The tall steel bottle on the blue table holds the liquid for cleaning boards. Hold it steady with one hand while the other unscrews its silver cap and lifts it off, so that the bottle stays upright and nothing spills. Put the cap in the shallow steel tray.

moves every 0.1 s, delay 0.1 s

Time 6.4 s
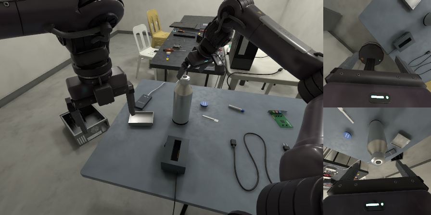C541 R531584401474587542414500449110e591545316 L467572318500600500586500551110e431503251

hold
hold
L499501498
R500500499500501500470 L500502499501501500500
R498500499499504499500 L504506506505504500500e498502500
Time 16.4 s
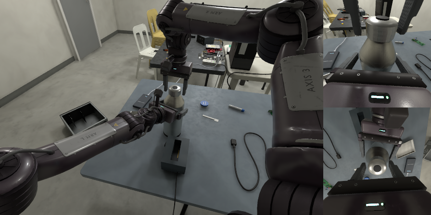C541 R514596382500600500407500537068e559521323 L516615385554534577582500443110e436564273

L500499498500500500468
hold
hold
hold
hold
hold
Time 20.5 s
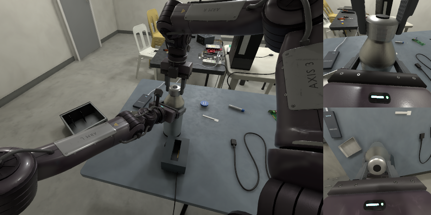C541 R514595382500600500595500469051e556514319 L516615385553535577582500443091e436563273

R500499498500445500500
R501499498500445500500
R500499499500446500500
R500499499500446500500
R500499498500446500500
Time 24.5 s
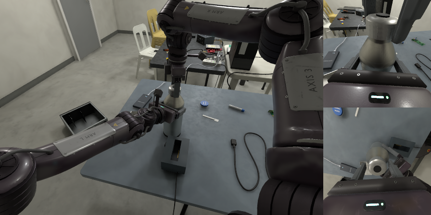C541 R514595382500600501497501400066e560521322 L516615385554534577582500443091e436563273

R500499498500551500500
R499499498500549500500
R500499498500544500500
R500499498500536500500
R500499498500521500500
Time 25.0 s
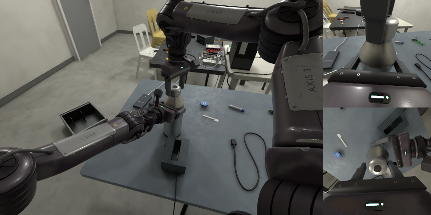C541 R515595383500600501420501440066e559521322 L516615385554534577582500443091e436563273

hold
hold
R500498497500500500474
hold
R499499498
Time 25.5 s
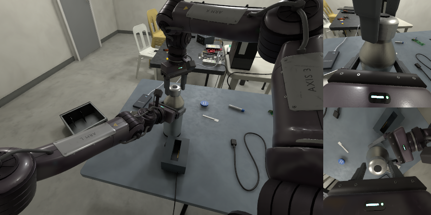C541 R515595382500600500413500450066e559521322 L516615385554534577582500443091e436563273

hold
hold
hold
R501499498500497500500
R501499498500483500500e494496499
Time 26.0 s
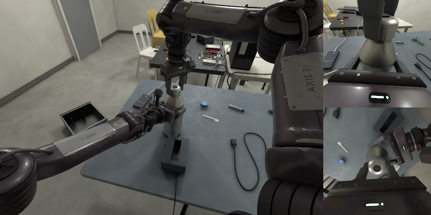C541 R514595382500600500414500449051e559521322 L516615385554535577582500443091e436563273

R500499498500468500500
R500499498500459500500
R500499498500454500500
R500499498500453500500e492493497
R500499498501452500500
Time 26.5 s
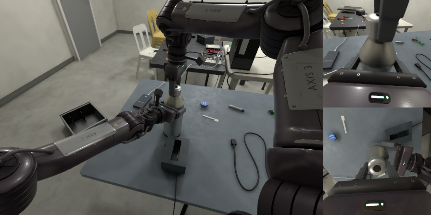C541 R514595382500600500465500406051e558518321 L516615385554535577582500443091e436563273

R500499498501452500500
R500499499500452500500
R500499499500452500500
R500499498500452500500
R500499498500451500500
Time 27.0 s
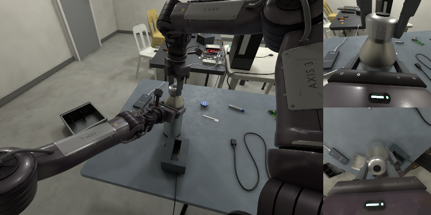C541 R514594382500600500553500415051e556514319 L516615385554535577582500443091e436563273

R500499498500452500500
R501499498500452500500
R500499498500452500500
R500499498500452500500
R500499498500453500500
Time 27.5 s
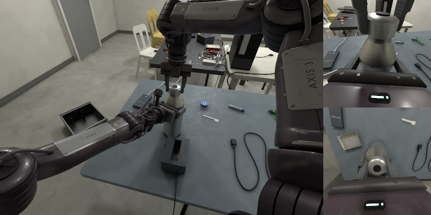C541 R514594382500600500600500491051e556514319 L516615385554535577582500443091e436563273

R500499498500458500500
R501499498500466500517
R500499498500480500500
hold
R500499498
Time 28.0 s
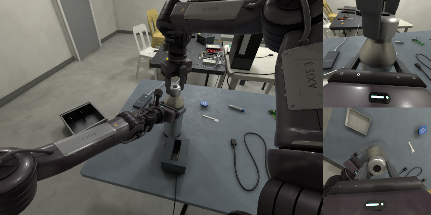C541 R514594382500600499588501548061e556514319 L516615385554535577582500443091e436563273

hold
hold
hold
hold
R500498498506510502500
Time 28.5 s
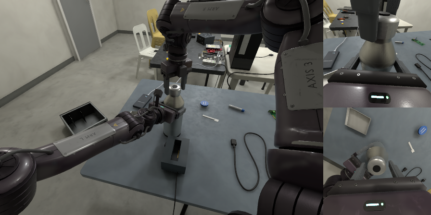C541 R514594382500600499588501548068e556514319 L516615385554534577582500443091e436563273

R500498499513521505500
R501497499518529506500
R500496499521533504500
R499496499522535502500
R499497499522534499500
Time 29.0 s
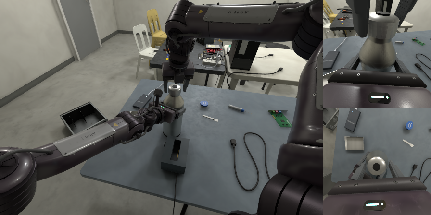C541 R514593383500596529600500503068e571517316 L515615385553535577582500443091e435563273

R499498500519529497500
R500498499514523497472
R501498499507513498500
hold
hold
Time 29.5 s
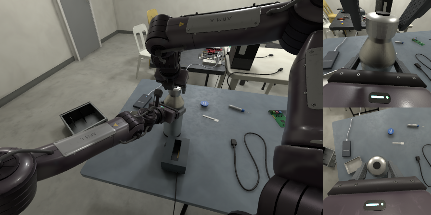C541 R515593383519585549593500463058e565515317 L516615385554534577582500443091e436563273

R500499498500500500500
hold
R500499498500499500500
R500499498500495500500
R500499498500490500500
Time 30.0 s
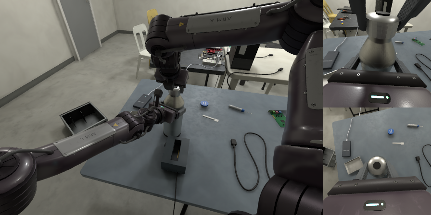C541 R515593383519585549593500464051e565515317 L516615385554535577582500443091e436563273

R500499498500485500500e517502495
R500499498500481500500e523509496
R499499498500480500500e527518499
R499499498500480500500e527523500
R499499498500480500500e526526500
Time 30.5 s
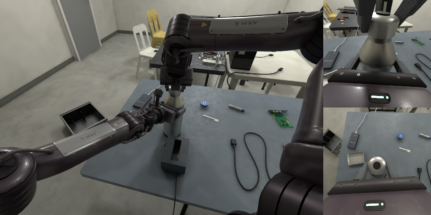C541 R514593383502585553600500495051e576519315 L516615385554535577582500443091e436563273

R499499498500480500500e524528500
R500499498500480500500
R500498498500480500500e518520496
R499498498500480500500
R500498498500480500500
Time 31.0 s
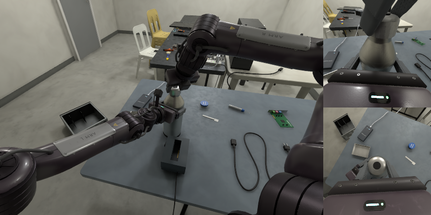C541 R514593383482585550594501533051e590532313 L516615385554535577582500443091e436563273

R500497498500480500500
R500497498500481500500
R499498498501483500500e504509499
R499498498501486499500
R500497498500492499500e500506502
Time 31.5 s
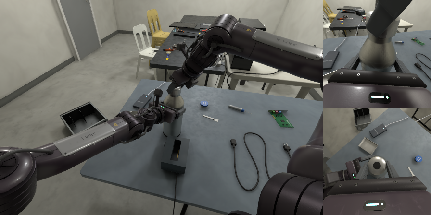C541 R513592383466585541577500564051e596539310 L516615385554535577582500443091e436563273

R500495498
hold
hold
hold
R501493498
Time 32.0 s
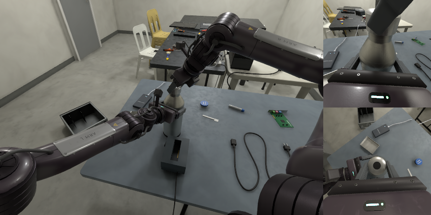C541 R513591383464585539574500567051e596540311 L516615385554535577582500443091e436563273

R500487498 L499498498500500499519
R499481499
R495478500500501500500
R483480507500506500500 L500498498501500500500
R472486514500511500500
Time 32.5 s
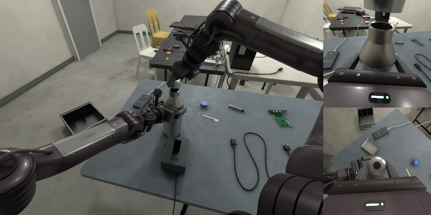C541 R512584384465585540576500566051e594538311 L515614385554534577582500443107e435563273

R463493519500515500500e458474519
R459498522501517500500e451476519
R459503522501517500500e445483519
R461510521501517500500e443491518 L500499496
R464519519501517500500 L494498488
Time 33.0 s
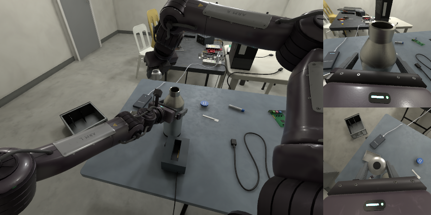C541 R492582396478585548591500541051e572525321 L516614385554534577582500443110e436563273

R469528516501517500500 L486498479
R476537512501518500500 L479499469
R483542508501518500500 L475499461500500500500e460489487
R489545505500517500500 L471499456e459486484
R492546504500517500500 L468499452e457486478
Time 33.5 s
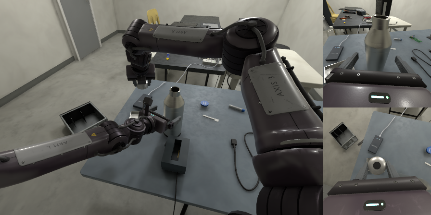C541 R478601404496585552600500508051e545529328 L506614370554534577582500443110e421559269

R492546504501517500500 L467498449e456489473
R492546503501516500500 L467499449e460489471
R493547501500511500500 L466501450e463492468
R495546501500505500500 L467500451e465494465
R498541501 L472500455e470495466
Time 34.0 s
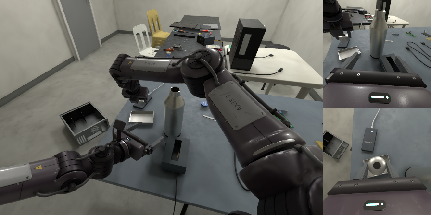C541 R474628407510585551598500482051e526545329 L487614343553534577582500443110e398552254

R500534499 L476499463e474500467
R501527498 L482500472e478508470
R501518499 L487500480
R501509499 L494501489
L498500497
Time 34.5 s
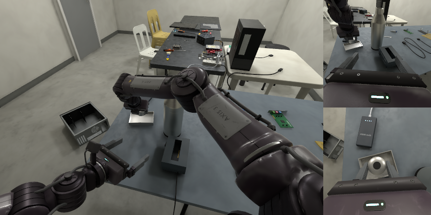C541 R474645407510585552598500481051e521556329 L477615327554534577582500443110e385553237

hold
hold
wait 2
R502498499 L501500500
hold
hold
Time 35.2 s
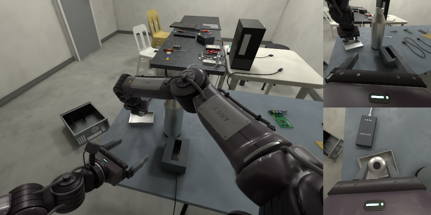C541 R474645407510585552598500481051e521557329 L476615327554534577582500443110e384553237

hold
R501508498
R501518498e493520497
R501522498
R501520498
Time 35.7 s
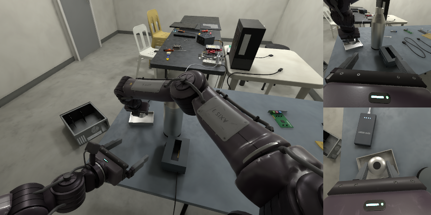C541 R474648408510585552598500481051e520560328 L477614328554534577582500443110e384553237

R501515498
R501510498
R501504499
R501501498500500500514
R501500498
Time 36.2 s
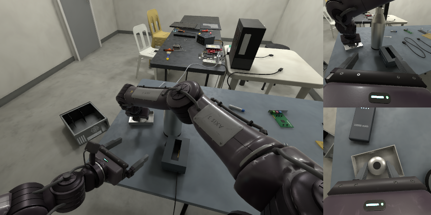C541 R474656408510585552598500481051e518565327 L477614327554534577582500443110e384553237

hold
hold
hold
hold
R501489498
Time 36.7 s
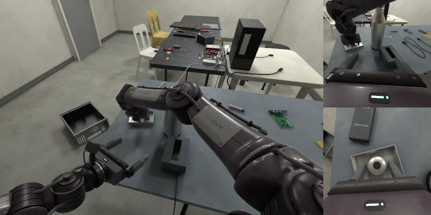C541 R474656407510585552598500481065e518565327 L477614328554534577582500443110e384553237

R501478498
R501465498500499501500
R502456498500498501511
R504449498500498500500
R506446496499498499500
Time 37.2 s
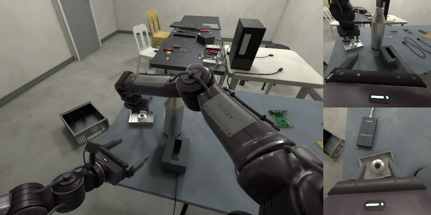C541 R474640407508585552599501483065e524556329 L477614327554534577582500443110e384553237

R508444494499498500500
R511443492499498500500
R514444491499498500500e518469498
R516446490499498500500
R518447489499498500500
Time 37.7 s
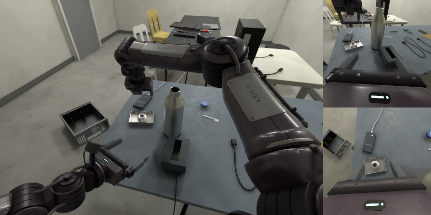C541 R479610404506586551599501488076e536539330 L477615328554534577582500443110e384553237

R520448488499498500500e520473492
R525452485500498500500e523467488
R532458481500498499500e529466484
R540470477499498500500e539475484
R545483475499498500500e546489486
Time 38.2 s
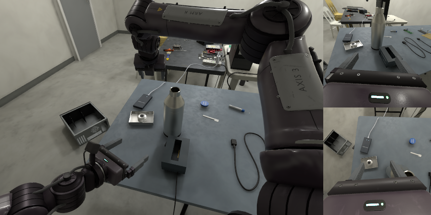C541 R494584396504586551600500492076e552521324 L477614328554534577582500443110e384553237

R544495476e544497487
R538501479499499500500e537499487
R528502483499499500500e528503490
R519501488e518505494
R509500493500499499500
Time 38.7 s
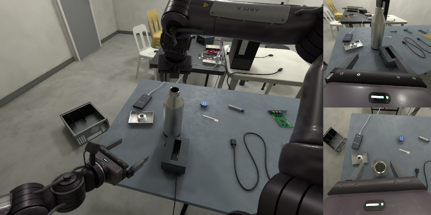C541 R513583385502587550600501494076e575519316 L476615328554534577582500443110e384553237

hold
R500499499
hold
hold
hold
R500511498500500500488
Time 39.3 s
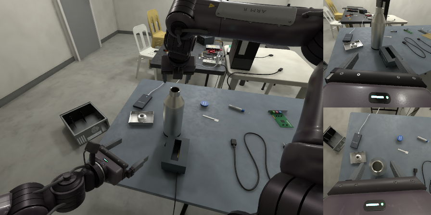C541 R515583384502587550600500495076e578520315 L476615328554534577582500443110e384553237

R499523498
R499527499
R499523499
R499517498
R500511498
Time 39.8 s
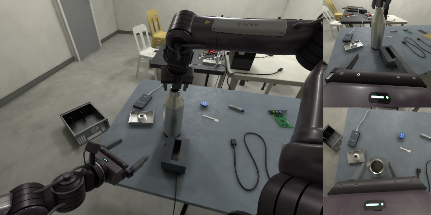C541 R515593384502587550600500495064e578524317 L476615328554534577582500443110e384553237

R500505498
hold
hold
R500498499500500500469
hold
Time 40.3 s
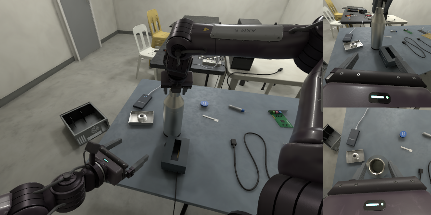C541 R515597384502587550600500495064e578525318 L476615328554534577582500443110e384553237

hold
hold
hold
hold
hold
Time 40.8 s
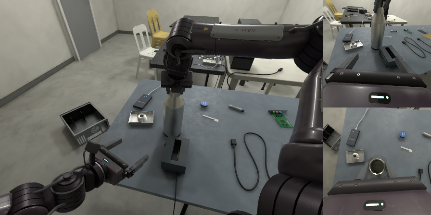C541 R515597384502587550600500495045e578525318 L476615328554534577582500443110e384553237

hold
hold
R500496498
R500492498
R499488498
